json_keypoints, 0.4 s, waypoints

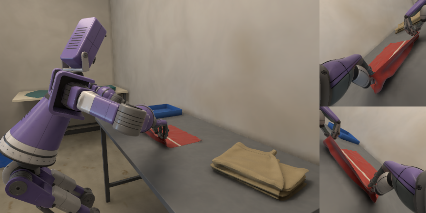R 494 -153 859, 30 13 -95, 87 37 33, 0, tips 7 43 123, 21 45 123, 10 55 127, -13 47 122. L 495 125 860, 29 -13 -95, -86 39 -32, 0, tips 11 -46 122, 22 -49 125, 2 -51 128, -12 -47 121. Base. Camera -15 -1122 1273, 45 87 -22, 89 -46 -1
{"right": {"points": [458.1, -168.4, 972.0, 485.3, -156.8, 855.3, 502.7, -149.4, 861.8], "thumb": [7.3, 43.4, 122.6], "index": [20.7, 45.2, 123.5], "middle": [9.9, 55.4, 127.0], "ring": [-12.5, 47.3, 122.0]}, "left": {"points": [459.8, 140.4, 973.9, 486.5, 128.8, 857.1, 503.7, 121.0, 863.5], "thumb": [10.9, -46.1, 122.2], "index": [21.8, -49.3, 125.3], "middle": [2.0, -51.0, 127.7], "ring": [-12.2, -46.7, 121.4]}, "base": [0.0, 0.0, 0.000]}

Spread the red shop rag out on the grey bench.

{"right": {"points": [426.0, -167.1, 952.3, 452.0, -156.3, 835.2, 469.9, -149.1, 841.6], "thumb": [20.2, 80.7, 100.6], "index": [18.4, 26.4, 112.5], "middle": [4.8, 38.9, 118.4], "ring": [-12.5, 47.3, 121.9]}, "left": {"points": [427.4, 140.8, 954.9, 452.8, 128.9, 837.8, 470.2, 121.2, 844.1], "thumb": [20.1, -80.0, 101.3], "index": [17.9, -23.8, 111.5], "middle": [5.7, -34.9, 118.2], "ring": [-12.2, -47.6, 121.6]}, "base": [0.1, 0.0, 0.000]}
